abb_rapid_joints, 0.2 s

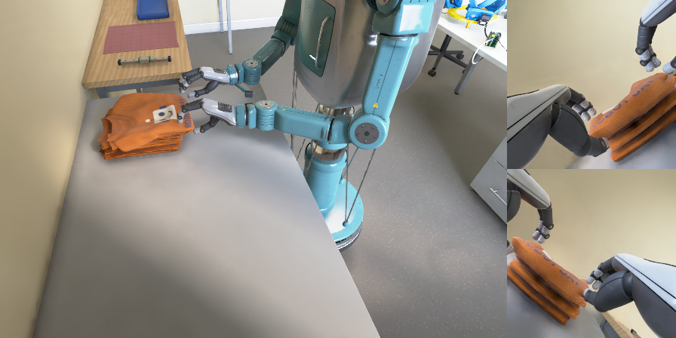R joints 8 17 -46 96 -82 -39 100, 501 -71 81, 80 12 -59, 59 4 81, 14, tips 17 49 120, 21 77 126, 4 77 125. L joints 7 15 -38 95 -86 -29 102, 520 86 84, 80 -16 -58, -58 6 -81, 46, tips 15 -16 124, 21 -77 125, 4 -77 125. Torso joints 350. Base. Camera 525 844 652, -18 -68 -72, -97 25 0
T_ROB_R: MoveAbsJ [8.4,16.6,-46.0,96.2,-82.5,-39.3,99.6], vmax, fine, tool0;
T_ROB_R: g_MoveTo 13.8;
T_ROB_R: Set_thumb [16.9,48.5,119.5];
T_ROB_R: Set_index [21.3,77.3,125.6];
T_ROB_R: Set_middle [4.2,77.3,125.3];
T_ROB_L: MoveAbsJ [7.1,15.3,-38.3,95.0,-85.7,-29.4,101.6], vmax, fine, tool0;
T_ROB_L: g_MoveTo 45.9;
T_ROB_L: Set_thumb [15.5,-16.0,124.0];
T_ROB_L: Set_index [21.3,-77.1,125.5];
T_ROB_L: Set_middle [4.2,-76.8,125.0];
Set_torso [350.4];
Set_base [0.0,0.0,0.0];

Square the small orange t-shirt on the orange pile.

T_ROB_R: MoveAbsJ [8.7,16.4,-45.9,95.8,-82.5,-39.1,99.7], vmax, fine, tool0;
T_ROB_R: g_MoveTo 44.2;
T_ROB_R: Set_thumb [15.4,17.4,124.3];
T_ROB_R: Set_index [21.3,77.0,125.5];
T_ROB_R: Set_middle [4.2,77.5,125.2];
T_ROB_L: MoveAbsJ [7.2,15.2,-38.5,94.6,-86.3,-29.6,102.3], vmax, fine, tool0;
T_ROB_L: g_MoveTo 46.2;
T_ROB_L: Set_thumb [15.5,-15.9,124.0];
T_ROB_L: Set_index [21.3,-76.5,125.4];
T_ROB_L: Set_middle [4.3,-76.9,125.0];
Set_base [-0.1,0.1,0.0];
